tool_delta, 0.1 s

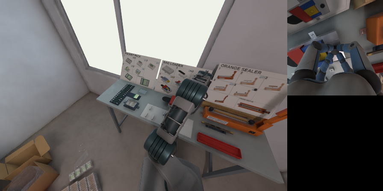R 372 607 492, 0 100 0, -4 0 -100, 20, tips 0 -20 157, 20 0 157, 0 20 157, -20 0 157. Base. Camera 1521, 0 71 70, 100 0 0

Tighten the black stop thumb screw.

R500500500500500494485t500510495i482499490m501482490r516499491 B500500500
